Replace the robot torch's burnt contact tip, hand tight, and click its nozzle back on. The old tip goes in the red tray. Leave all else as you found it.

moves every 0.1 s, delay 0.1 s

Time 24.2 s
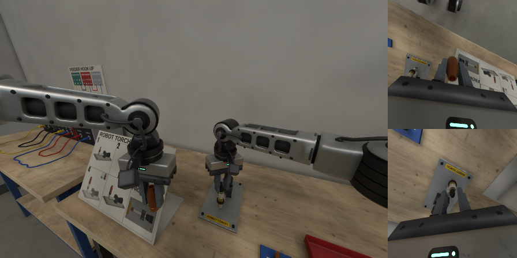C520 R524589340500600500404500473024e573531288 L475570310500600500402500521025e406504292

R500500499
hold
R500499500500515500500
R500498500500538500500
R500499500500552500500
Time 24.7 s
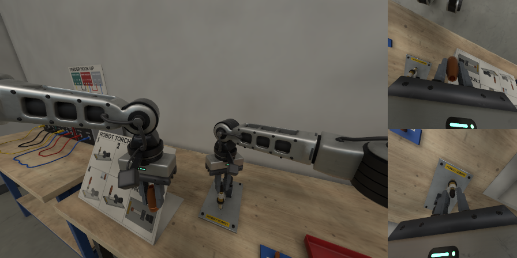C520 R524589340500600500402500481020e573531288 L475570310499600500402500521025e406504292

R500500500500556500500
R500500500500557500500
R500500500500557500500
R500500500500557500500
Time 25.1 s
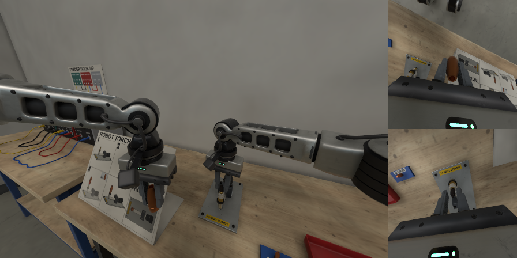C520 R524588340500600500412500547020e573530288 L475570310499600500402500521025e406504292

R500500500500557500500
R500500500500557500500e499493499
R500500500500557500500
R500500500501557500500
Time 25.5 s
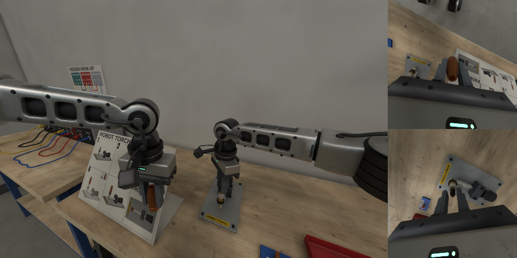C520 R524588340500600500486500599020e573528288 L475570310500600500402500521025e406504292

R500500500500557500500
R500500500500557500500
R500500500500557500500
R500500500500557500500
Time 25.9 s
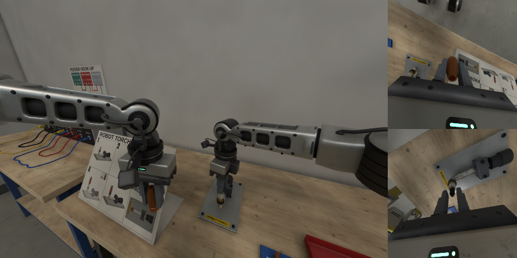C520 R524589340500600500556500583020e572526287 L475570310499600500402500521025e406504292

R500500500500557500500
R500500500500557500500e497492499
R500500500500557500500
R500500500501558500500
